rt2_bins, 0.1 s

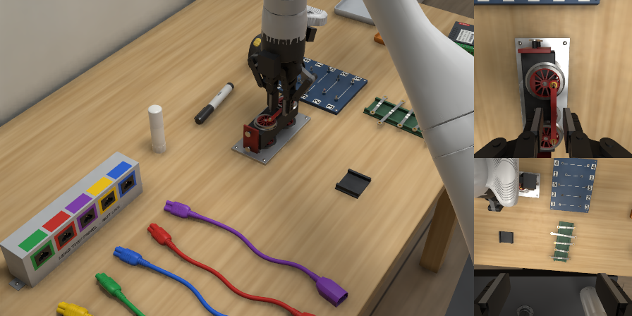R 435 -148 1143, 0 0 -100, 0 -100 0, 85. L 553 -21 889, 0 0 -100, -100 9 0, 21. Camera 151 824 1584, 37 -64 -67, -87 -50 0

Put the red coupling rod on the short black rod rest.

0 128 128 128 128 128 128 0 128 128 127 128 128 128 192
